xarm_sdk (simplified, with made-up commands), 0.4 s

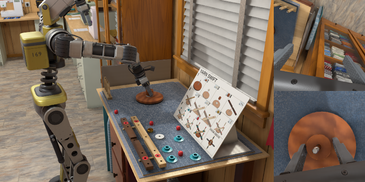R 551 -101 60, 42 -9 -91, -20 -98 0, 57. L 324 340 437, 26 0 -97, 0 100 0, 110. Base. Camera -227 -1614 778, 38 84 -39, 90 -43 -2
right.set_servo_cartesian([551.0, -100.9, 60.0, -179.9, -25.1, -11.8])
right.set_gripper_position(439)
left.set_servo_cartesian([324.0, 339.7, 437.3, -180.0, 14.9, -179.9])
left.set_gripper_position(850)
base.move(0.0, 0.0, 0.0)

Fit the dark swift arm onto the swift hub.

right.set_servo_cartesian([531.9, -112.8, 101.0, -179.2, -24.5, -15.3])
base.move(-0.1, 0.0, 0.0)
